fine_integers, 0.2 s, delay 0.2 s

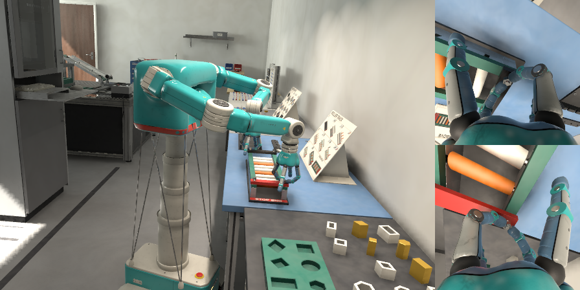R 560 -211 76, -1 0 -100, 100 -8 -1, 8, tips 0 -12 110, 85 0 117, 0 10 109, -85 0 117. L 334 152 75, 0 -1 -100, -100 8 0, 9, tips 0 12 110, 83 0 118, 0 -10 110, -83 0 118. Base. Camera 697 -1468 559, -30 91 -27, 94 33 6
55998,-21144,7580,-23061,-21254,43,812,0,-1159,11004,8500,0,11715,0,993,10920,-8548,0,11722,33382,15156,7501,21309,-23077,108,857,0,1154,10972,8314,0,11834,0,-1044,10978,-8346,0,11809,0,0,0

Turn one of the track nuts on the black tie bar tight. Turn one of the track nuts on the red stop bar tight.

55956,-21097,7621,-29379,-11089,156,897,0,-1267,11000,8631,0,11603,0,1108,10932,-8615,0,11744,33390,15178,7502,11139,-29386,74,957,0,1262,10981,8443,0,11731,0,-1170,10999,-8382,0,11800,3,1,3
